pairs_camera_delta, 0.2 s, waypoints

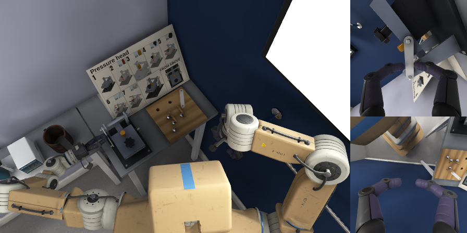R 167 104 993, 0 45 89, -62 -70 35, 27, tips 0 -22 130, 0 22 131. L -284 81 1222, 82 -51 25, -36 -13 93, 19, tips 0 19 130, 0 -16 131. Base. Camera 2080, 0 -41 -91

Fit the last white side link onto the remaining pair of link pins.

R: position x=+0 y=+0 z=+0 rotation rx=+0.0 ry=-0.1 rz=+0.0 grip=-1 thumb thumb_x=+0 thumb_y=+1 thumb_z=+0 index index_x=+0 index_y=+0 index_z=+0 | L: position x=-7 y=+5 z=-2 grip=+7 thumb thumb_x=+0 thumb_y=+2 thumb_z=+0 index index_x=+0 index_y=-5 index_z=+0
